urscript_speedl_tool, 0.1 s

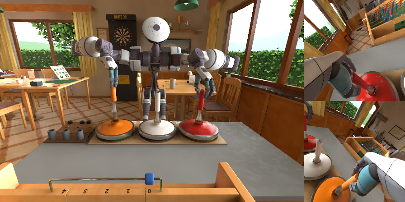R -236 161 880, 0 100 -1, 43 -1 -90, 22, tips 22 36 153, 30 78 154, 5 79 155. L 318 219 883, 1 100 1, -44 0 90, 50, tips 22 -23 153, 30 -93 154, 6 -93 154. Base. Camera 505, 0 29 96, 100 -1 0

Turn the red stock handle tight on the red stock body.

speedl(in_tool([-0.002, 0.002, 0.019, -0.03, -0.03, 0.00]), a=5) # right
rq_move(240) # right
set_thumb([0.000, 0.000, 0.000]) # right
set_index([0.000, 0.000, 0.000]) # right
set_middle([0.000, 0.000, 0.000]) # right
speedl(in_tool([0.000, 0.000, 0.000, 0.00, 0.00, 0.00]), a=5) # left
rq_move(148) # left
set_thumb([0.000, 0.000, 0.000]) # left
set_index([0.000, 0.000, 0.000]) # left
set_middle([0.000, 0.000, 0.000]) # left
set_base([0.000, 0.000, 0.00])
